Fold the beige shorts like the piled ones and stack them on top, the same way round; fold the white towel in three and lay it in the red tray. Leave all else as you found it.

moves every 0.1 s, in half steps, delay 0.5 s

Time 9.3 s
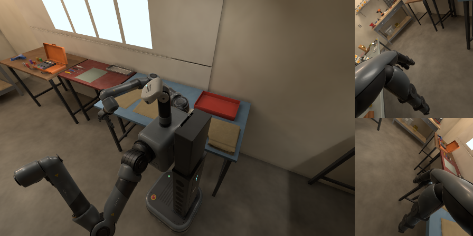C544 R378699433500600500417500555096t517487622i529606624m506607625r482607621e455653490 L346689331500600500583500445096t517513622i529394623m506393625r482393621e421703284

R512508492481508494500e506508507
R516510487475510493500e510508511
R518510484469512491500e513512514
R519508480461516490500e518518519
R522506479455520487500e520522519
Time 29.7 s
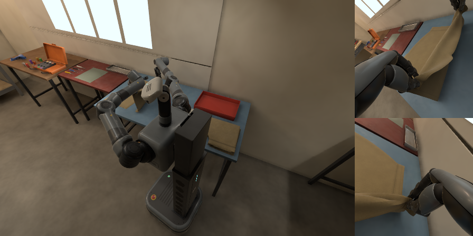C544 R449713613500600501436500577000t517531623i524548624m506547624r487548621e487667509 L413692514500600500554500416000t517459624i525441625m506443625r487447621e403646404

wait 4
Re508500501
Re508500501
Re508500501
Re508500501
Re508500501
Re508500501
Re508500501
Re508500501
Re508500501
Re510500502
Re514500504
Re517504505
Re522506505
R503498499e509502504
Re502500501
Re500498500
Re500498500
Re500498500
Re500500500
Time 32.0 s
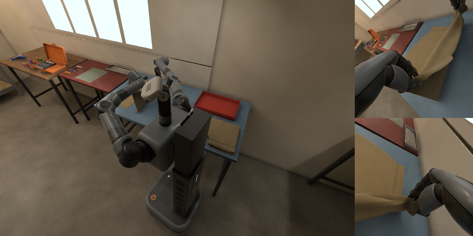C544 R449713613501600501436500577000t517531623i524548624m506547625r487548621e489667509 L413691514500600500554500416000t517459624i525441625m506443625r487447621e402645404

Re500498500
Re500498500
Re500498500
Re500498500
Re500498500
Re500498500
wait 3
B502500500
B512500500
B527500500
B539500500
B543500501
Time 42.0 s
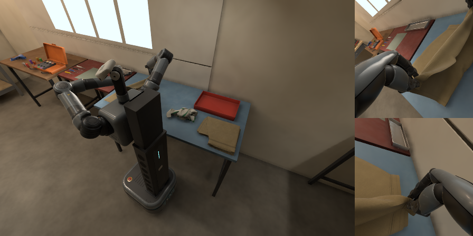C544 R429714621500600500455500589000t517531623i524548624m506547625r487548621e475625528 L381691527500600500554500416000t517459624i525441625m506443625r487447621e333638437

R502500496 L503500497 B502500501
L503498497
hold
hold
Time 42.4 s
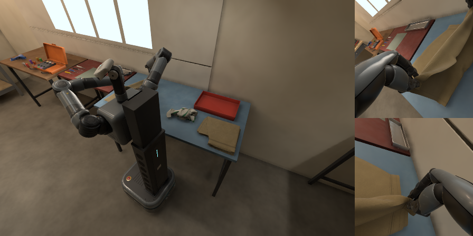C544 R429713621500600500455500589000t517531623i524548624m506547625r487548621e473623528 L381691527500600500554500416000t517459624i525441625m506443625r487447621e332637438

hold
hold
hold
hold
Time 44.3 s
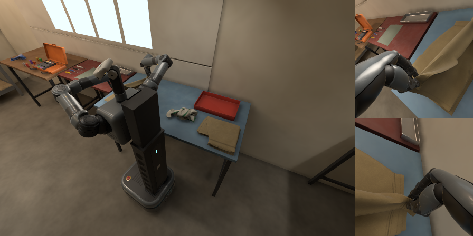C544 R421718627519598490451518585000t517531623i524548624m506547625r487548621e474640539 L361696539517598492553484416000t517459624i525442624m506443625r487447621e327645438

R486518507492494488500 L466544518496498489500
R486518507494494489500 L469548517494498489500
R488520508495496487500 L471550516494500489500
R489522506493496486500 L474552515495500491500
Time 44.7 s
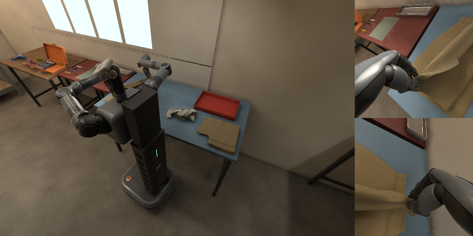C544 R418722630529595486451527583000t517531623i524548624m506547625r487548621e473660545 L352703545526596487550475417000t517459624i525442624m506442625r487447621e328651441

R489520506492496488500 L476554511495500491500
R491520505493496491500 L478554510497500492500
R494520504495496491500 L483556510497500492500e536524522
R494520504495496491500 L486556507496498494500e543514527
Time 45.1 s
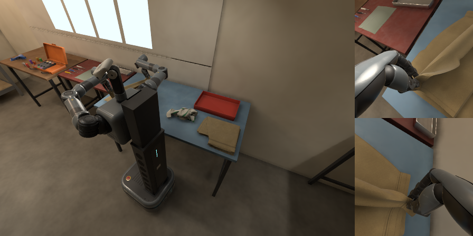C544 R416726631538591482451536579000t517531623i524548624m506547625r487548621e465669549 L345713549535592483548467419000t517459624i525442624m506442625r487447621e330659445

R497516503497498492500 L489544504496498494500
R497512501498498495500 L495530502
L498516499
L498504499500500500500
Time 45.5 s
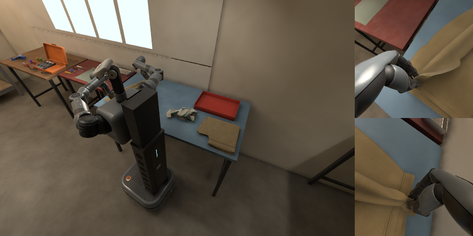C544 R414730632546586478453545576000t517531623i524548624m506547625r487548621e456675552 L340725552541589480545461420000t517459624i524442624m506442625r487447621e336667450

hold
L500500500
L500498500e493504497
R502494501501500503500 L503484499500498504500
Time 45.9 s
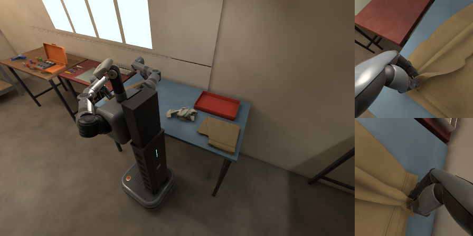C544 R413734633550583476454549574000t517531623i524548624m506547625r487548621e450678553 L339734553545587479544458421000t517459624i524442624m506442625r487447621e345671455

R503488499502500505500 L506466496501496507500
R508478497505500509500 L515446491501494509500e456452475
R511474496506500511500 L523432486502492512500
R511472496507500514500 L526428485501492513500
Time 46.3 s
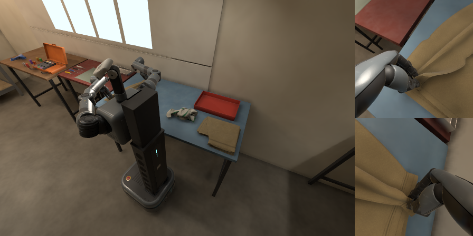C544 R413734633550583476454549574000t517531623i524548624m506547625r487548621e450678553 L339734553545587479544458421000t517459624i524442624m506442625r487447621e346671455

R511472494506502516500 L528430486501492513500
R513472495506500516500 L530430487501492513500
R514472493506500516500 L531432483501490513500
R515472491506500516500 L535432480503490514500e499442487
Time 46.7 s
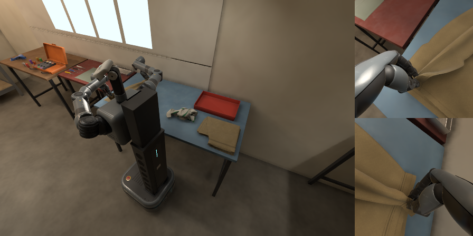C544 R414731633546586479451545575000t517531623i524548624m506547625r487548621e454677552 L341726552541589481549461422000t517459624i525442624m506442625r487447621e339666451

R517472490507500514500 L537434479503490514500e504444486
R520470489505500513500 L540438478503490514500e509448489
R522470490504502515500 L543440477503490514500e513450490
R524472489506502516500 L543442475504488515500e517450492
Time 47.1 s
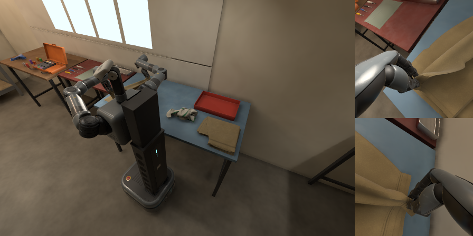C544 R416725632536592483447535577000t517532623i524548624m506547625r487548621e464672550 L347711549532593485558468425000t517459624i525442624m506442625r487447621e334654447

R522474485506500516500 L546444474504488515500e519452491
R518474484508498517500 L549448471504490517500e525454493
R520474485510500517500 L552454470504490517500i499517493e530456496
R526476485509502519500 L554458471504488515500
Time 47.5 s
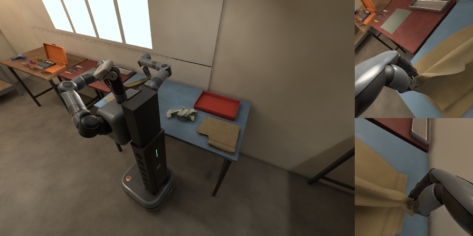C544 R419719630527596487444526579000t517532623i524548624m506547625r487548621e473662546 L355697545523597489567477430000t517459624i525442624m506442625r487447621e334642444

R530482487509500519500 L556462472504488515500
R524486489508500517500 L550472476505492513500
R517492490505500513500 L537484481502494510500
R509496495 L516494489500496504500
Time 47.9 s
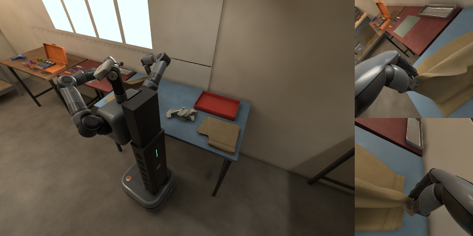C544 R423714627515599493441515579000t517532623i524548624m506547625r487548621e470636538 L365685539511599495575488435000t517459624i525442624m506442625r487447621e339631442

R503500499
hold
hold
hold
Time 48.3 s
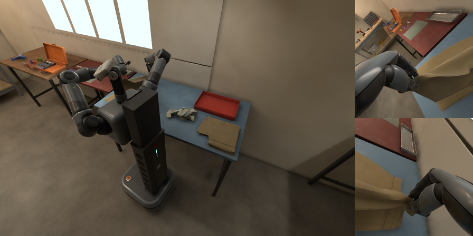C544 R428710624502600499440502580000t517532623i524548624m506547625r487548621e471626531 L376678534501600500581499441000t516459624i525442625m506442625r487447621e345624441

hold
hold
L498498499
hold
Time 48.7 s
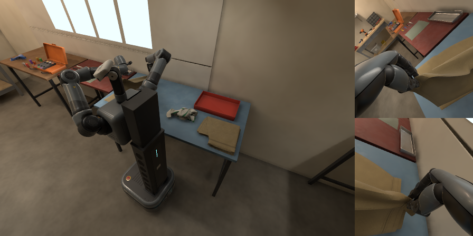C544 R428710624501600500440501580000t517532623i524548624m506547625r487548621e472626530 L377678533500600500581500442000t516459624i525442625m506442625r487447621e347623442

hold
hold
hold
hold
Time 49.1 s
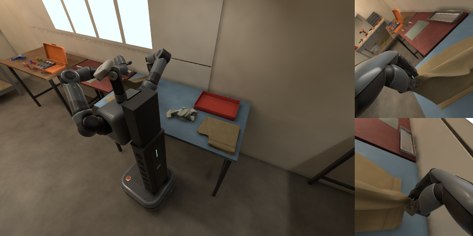C544 R428710624501600500440501580000t517532623i524548624m506547625r487548621e472626530 L377678533500600500581500442000t516459624i525442625m506442625r487447621e347623442

hold
hold
hold
hold
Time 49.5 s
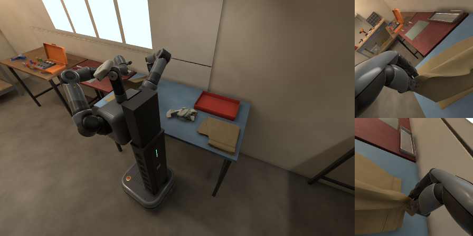C544 R428710624501600500440501580000t517532623i524548624m506547625r487548621e472626530 L377678533500600500581500442000t516459624i525442625m506442625r487447621e347623442

hold
hold
hold
hold
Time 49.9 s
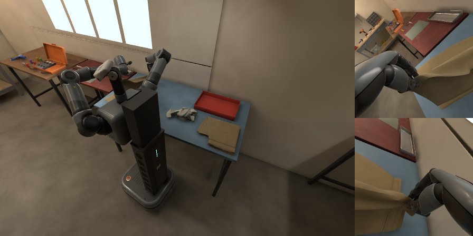C544 R428710624501600500440501580000t517532623i524548624m506547625r487548621e472626530 L377678533500600500581500442000t516459624i525442625m506442625r487447621e347623442

hold
hold
hold
hold
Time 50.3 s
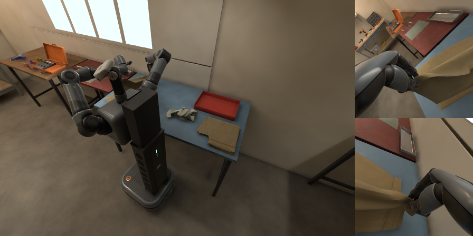C544 R428710624501600500440501580000t517532623i524548624m506547625r487548621e472626530 L377678533500600500581500442000t516459624i525442625m506442625r487447621e347623442

R500500500 L509504493
R500502500502498501500 L518510488500498500500
R500508500502494501500 L517524486500494500500
R498514499500492500500 L509538489498492499500
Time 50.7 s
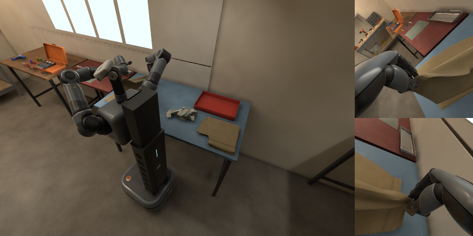C544 R428710624501600500440501580000t517532623i524548624m506547625r487548621e472626530 L377678533500600500581500442000t516459624i525442625m506442625r487447621e347623442

R494514504497492497500 L488540502497494497500e496510505
R488514508496492494500 L466532514498496495500
R486514507498494495500 L455526520499496493500
R486510507498494495500 L454526521498496495500
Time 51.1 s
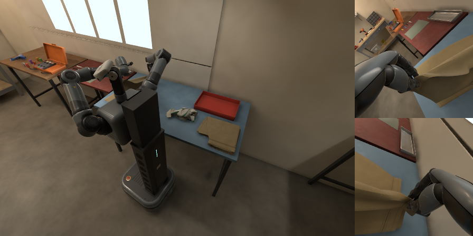C544 R428711624501600500439500579000t517532623i524548624m506547625r487548621e472626530 L379680532500600500582500443000t516459624i525442625m506442625r487447621e347623442

R486510507498494495500 L455528520496498494500
R488514508496494494500 L457530519496498494500
R487514505496494494500 L459532519498498495500
R489514506498494495500 L459534519498498495500
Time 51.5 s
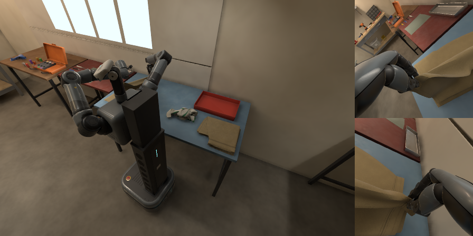C544 R427714625503600498435504576000t517532623i524548624m506547625r487548621e473630532 L376688533503600498584497446000t516459624i525442624m506442625r487447621e346625443

R487514505498492495500 L461536516496496494500
R486514507496494494500 L462536516496496494500e495522507
R486514507496494494500 L464538517496498494500
R486516507496494494500 L462540516496498494500
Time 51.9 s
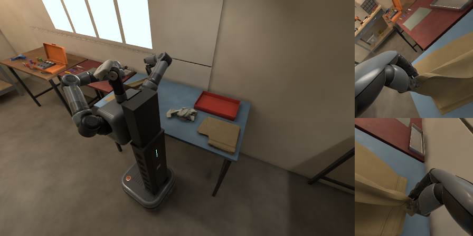C544 R424717626508600496432509573000t517532623i524548624m506547625r487548621e473635536 L366694537508600496585491448000t516459624i525442624m506442625r487447621e342631444

R486518507496494494500 L462542516499498493500
R486518507497494492500 L465542515499498493500
R484516506497494492500 L466542514496498494500
R484518506496494494500 L466542514494498493500
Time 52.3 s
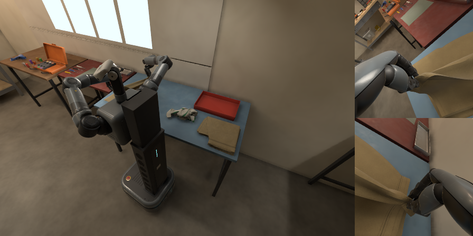C544 R421720627513599493429514569000t517532623i524548624m506547625r487548621e474643540 L358702541513599493586486450000t516459624i525442624m506442625r487447621e340637446

R486520507496494494500 L468544514495498491500
R485522504495492491500 L470546513497498492500
R485520504495492491500 L470546513496498494500
R485520504496494494500 L471546511496498494500
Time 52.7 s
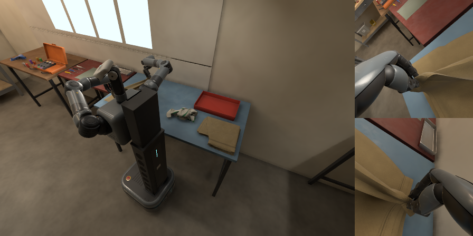C544 R418724629518598491427520565000t517532623i524548624m506547625r487548621e474654543 L351711545518598491585480452000t516459624i525442624m506442625r487447621e339644448

R487520505496494494500 L472548510496498494500e519534512
R488520503496494494500 L475548509496498494500
R490516502496494494500 L479538508498498495500
R493510501 L485528504
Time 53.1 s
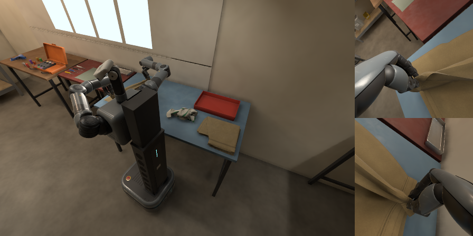C544 R415729630524596488425526561000t517532623i524548624m506547625r487548621e470664547 L345721548524596488585473454000t516459624i524442624m506442625r487447621e340652451

R497504501499498497500 L491514501498500499500
hold
hold
L498498499
